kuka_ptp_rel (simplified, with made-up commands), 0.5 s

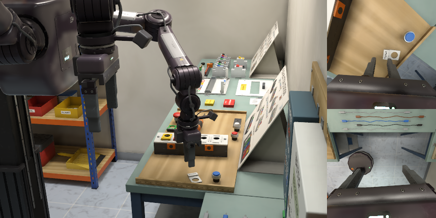R joints 3 138 -7 102 -74 46 104, 381 -483 427, 0 0 -100, 0 -100 0, 110. L joints 84 8 -114 74 -64 0 2, 494 21 63, 1 0 -100, 41 -91 0, 30. Torso joints 859. Base. Camera 612 -1199 711, -15 92 -35, 99 14 -4

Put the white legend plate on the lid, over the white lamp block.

R: PTP_REL {A1 -0.08, A2 -0.01, A3 0.01, A4 -0.06, A5 0.02, A6 0.01, A7 -0.02}
L: PTP_REL {A1 -0.27, A2 -2.29, A3 -0.19, A4 -4.08, A5 0.16, A6 2.04, A7 -2.65}
